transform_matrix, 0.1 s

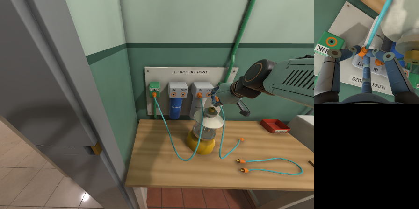R 559 -56 253, 72 1 -70, 0 100 1, 11, tips 0 -23 146, 4 5 144, -10 6 147. Base. Camera 111 213 523, 82 3 -57, 4 -100 0
matrix: -0.698 -0.002 0.716 0.559 0.004 1.000 0.006 -0.056 -0.716 0.007 -0.698 0.253; gripper: 0.011; thumb: 0.000 -0.023 0.146; index: 0.004 0.005 0.144; middle: -0.010 0.006 0.147
base: 0.000 0.000 0.000

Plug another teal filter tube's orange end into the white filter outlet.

matrix: -0.739 0.016 0.673 0.564 0.022 1.000 0.000 -0.042 -0.673 0.014 -0.740 0.252; gripper: 0.000; thumb: 0.000 -0.014 0.142; index: 0.000 -0.006 0.139; middle: -0.008 0.005 0.147
